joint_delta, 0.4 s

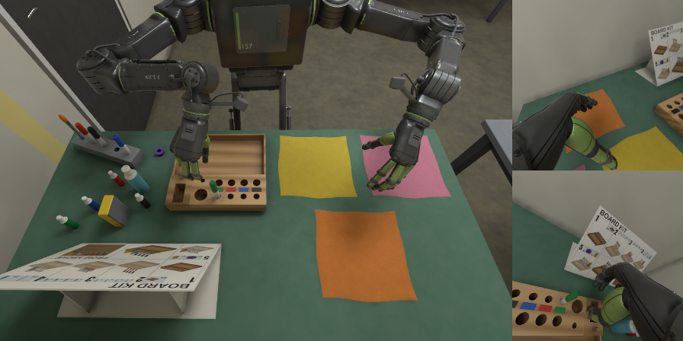R joints 87 42 -78 115 51 -101 85, 506 -178 203, 3 -4 -100, 93 -36 5, 36, tips 15 21 124, 24 73 125, 6 72 125, -10 40 66, -22 39 59. L joints 76 69 -69 102 -88 54 -147, 522 258 203, -5 -46 -89, -99 11 0, 96, tips 15 12 123, 21 -106 124, 4 -106 125, -13 -107 122, -28 -104 102. Torso joints 395. Base. Camera 858 -33 760, -51 0 -86, 4 100 -2

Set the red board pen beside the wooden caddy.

R480679540602542589380500t500500500m500500500r500500500l501500500 B500500500
